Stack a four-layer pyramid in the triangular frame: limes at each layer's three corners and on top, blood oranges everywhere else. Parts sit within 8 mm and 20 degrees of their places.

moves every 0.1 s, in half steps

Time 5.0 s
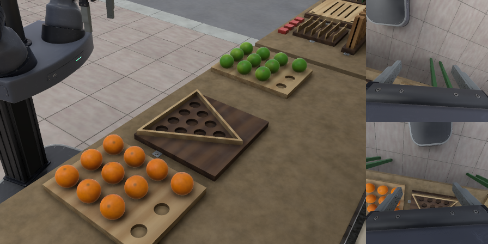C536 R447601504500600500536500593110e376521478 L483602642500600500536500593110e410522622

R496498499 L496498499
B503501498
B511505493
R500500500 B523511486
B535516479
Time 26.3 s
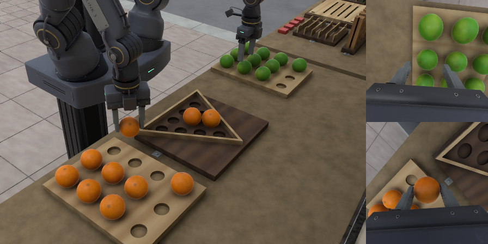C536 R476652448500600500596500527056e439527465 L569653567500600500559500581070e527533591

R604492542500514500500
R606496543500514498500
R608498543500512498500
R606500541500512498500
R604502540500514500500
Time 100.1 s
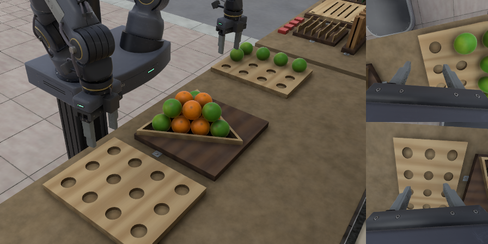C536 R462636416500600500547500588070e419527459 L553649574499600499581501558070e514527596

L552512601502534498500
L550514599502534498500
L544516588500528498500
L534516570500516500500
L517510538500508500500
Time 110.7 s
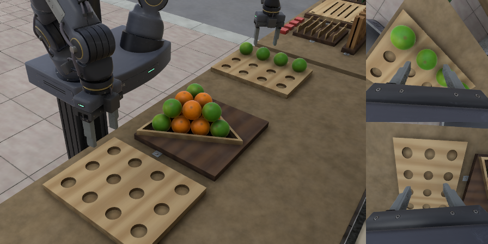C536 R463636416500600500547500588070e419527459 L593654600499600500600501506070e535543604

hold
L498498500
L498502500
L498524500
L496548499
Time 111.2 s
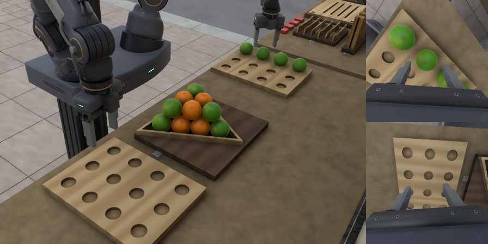C536 R462636416500600500547500588070e419527459 L593657600500600500600500506070e536544604

L498556500
L498548500
L498532502
L498516502
hold
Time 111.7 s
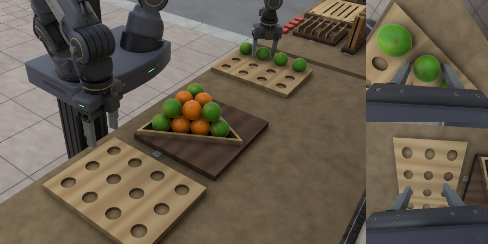C536 R462636416500600500547500588070e419527459 L593666600500600500600500506070e541549604

L498500500
L498498500500500498483
hold
hold
hold
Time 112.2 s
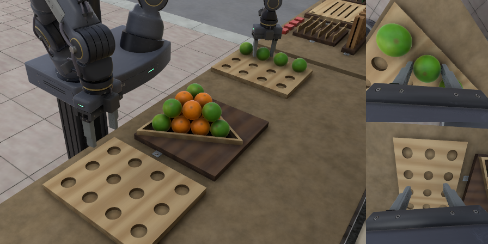C536 R462636416500600500547500588070e419527459 L593666600500600500600500506058e541549604

hold
hold
L498492500
L496468497
L490440488
L473426462
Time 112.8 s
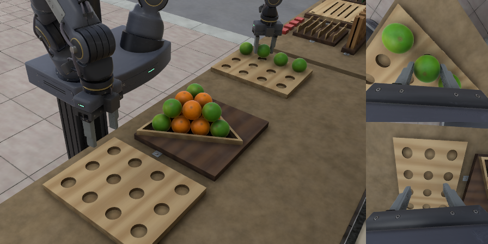C536 R463636416500600500547500588070e419527459 L592660599501600500600499506056e537545604

L453432436
L442448418
L438462411
L434472406
L434478406
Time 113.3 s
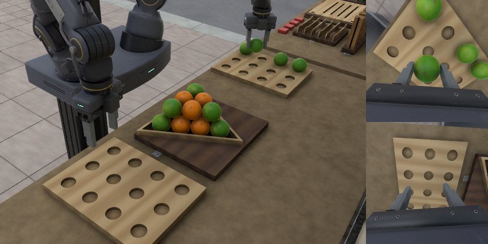C536 R462636416500600500547500588070e419527459 L578648579501600501600499506056e526534597

L433480404
L432480406
L432480406
L433478404
L434478406
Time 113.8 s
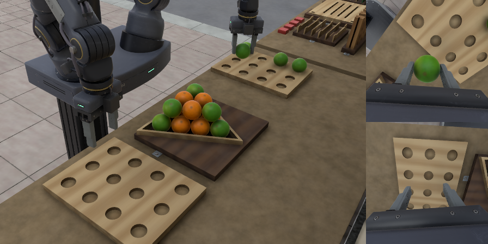C536 R462636416500600500547500588070e419527459 L562643554501600501600499506056e521529591

L434480408
L432480406
L435480404
L435480404e505502462
L436482408
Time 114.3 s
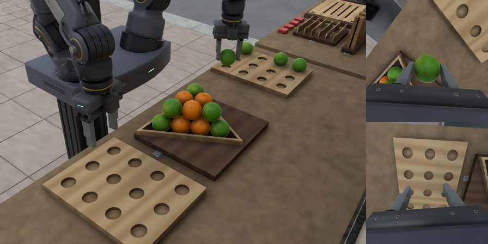C536 R462636416500600500547500588070e419527459 L545638530501600501600499506056e520528582

L434480408
L434480408
L432480406
L433480404
L434480406
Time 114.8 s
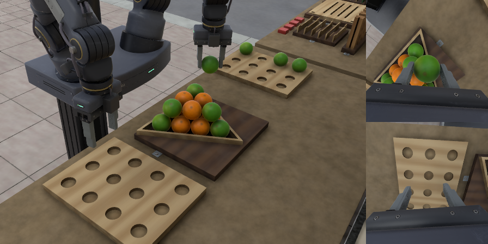C536 R462636416500600500547500588070e419527459 L528634505501600501600499506056e520529567

L434480406
L434484406
L436490408
L445502424
L458512443
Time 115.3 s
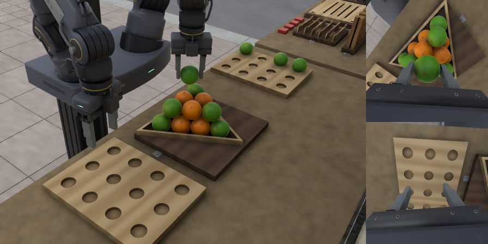C536 R462636416500600500547500588070e419527459 L512631482501600501600499506056e516533549

L477510469
L492504490
L500498502
hold
hold
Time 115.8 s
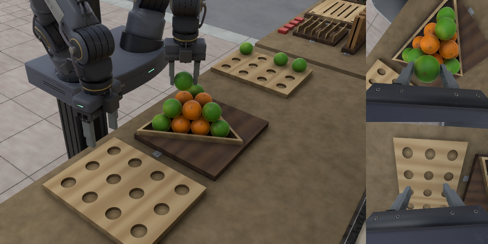C536 R462636416500600500547500588070e419527459 L509633477500600501600500506056e516534544

hold
L501518504
L501538504
L501546506498500502500
L501536504
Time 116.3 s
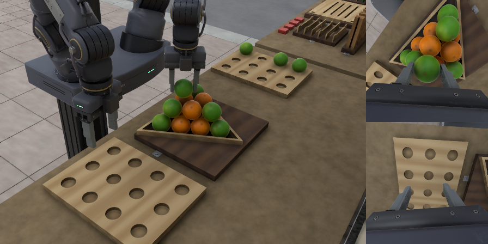C536 R462636416500600500547500588070e419527459 L510640478500600500600500506056e516536542

L501524504
L500512502500500500514
hold
hold
L499498504
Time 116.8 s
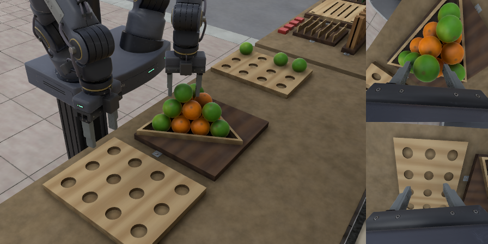C536 R462636416500600500547500588070e419527459 L510643478500600500600500506070e517537541

L499494504
L501468504
L505440507
L527432532
L552448561
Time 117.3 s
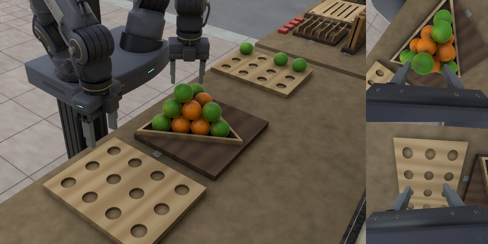C536 R462636416500600500547500588070e419527459 L513632482500600500600500506070e517533547

L570474581
L577496588
L579510590
L577516588
L577518590
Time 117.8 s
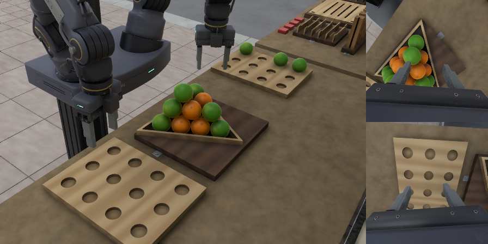C536 R462636416500600500547500588070e419527459 L533632503500600499600500506070e521530566

L577518588
L577518588
L575518588
L577518588
L575518586
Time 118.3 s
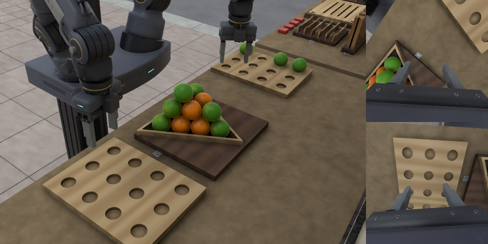C536 R462636416500600500547500588070e419527459 L553637526499600499600501506070e524530579

L575518586
L577518588
L577518588
L577518588
L575518586
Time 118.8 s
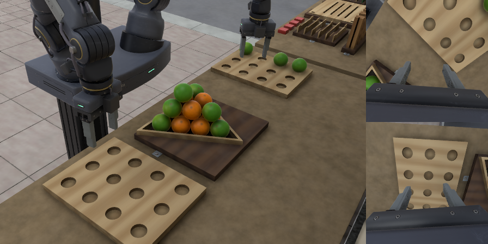C536 R462636416500600500547500588070e419527459 L573642548499600499600501506070e527533587

L575518588
L575518588
L577520588
L577518588
L575518586
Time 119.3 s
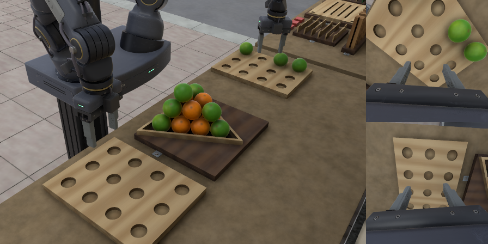C536 R462636416500600500547500588070e419527459 L593647570499600499600501506070e535540593

L575520588e537544529
L572522581e537548529
L562524571
L547522554
L526514533
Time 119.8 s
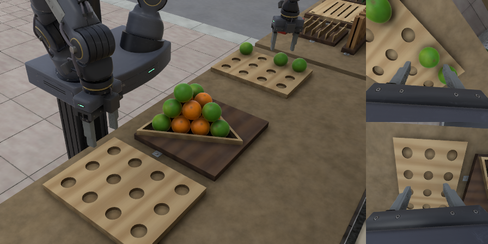C536 R463636416500600500547500588070e419527459 L609653588499600499600501506070e544551600

hold
hold
hold
hold
hold
L498496498
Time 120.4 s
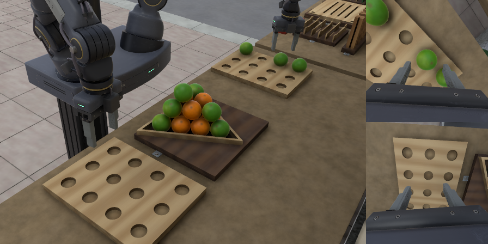C536 R462636416500600500547500588070e419527459 L609654588500600500600500506070e544552600

hold
hold
hold
L496526499
L496552499
L496562499
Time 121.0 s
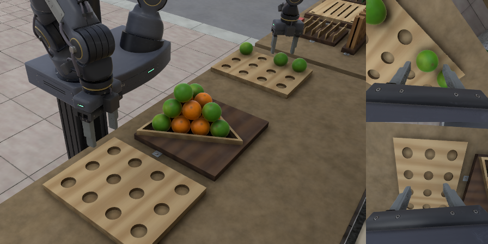C536 R462636416500600500547500588070e419527459 L609659588500600500600500506070e546555600

L498548500500500498500
L498530500
L498516502
hold
hold
